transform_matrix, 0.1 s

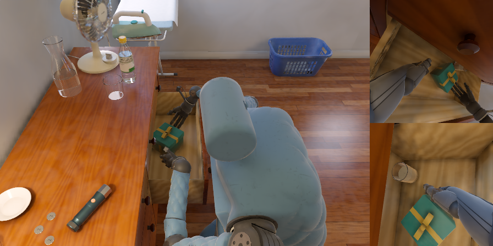R 383 -610 139, 64 62 -46, -4 -57 -82, 16, tips 71 88 86, 30 117 116, 6 124 123, -19 117 118. L 344 -339 222, -26 -96 -15, -55 2 84, 28, tips 58 -103 74, 33 -143 97, 6 -153 101, -22 -144 97. Camera 312 503 1184, 0 -73 -69, -100 1 0
right matrix: 0.770 -0.035 0.638 0.383 -0.539 -0.572 0.619 -0.610 0.343 -0.820 -0.459 0.139; gripper: 0.016; thumb: 0.071 0.088 0.086; index: 0.030 0.117 0.116; middle: 0.006 0.124 0.123; ring: -0.019 0.117 0.118
left matrix: 0.798 -0.546 -0.256 0.344 -0.296 0.015 -0.955 -0.339 0.525 0.838 -0.149 0.222; gripper: 0.028; thumb: 0.058 -0.103 0.074; index: 0.033 -0.143 0.097; middle: 0.006 -0.153 0.101; ring: -0.022 -0.144 0.097

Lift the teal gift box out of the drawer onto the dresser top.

right matrix: 0.764 -0.071 0.641 0.389 -0.545 -0.602 0.584 -0.610 0.345 -0.795 -0.499 0.115; thumb: 0.071 0.087 0.086; index: 0.030 0.116 0.116; middle: 0.006 0.124 0.124
left matrix: 0.822 -0.528 -0.213 0.358 -0.244 0.011 -0.970 -0.341 0.515 0.849 -0.120 0.213; thumb: 0.058 -0.103 0.073
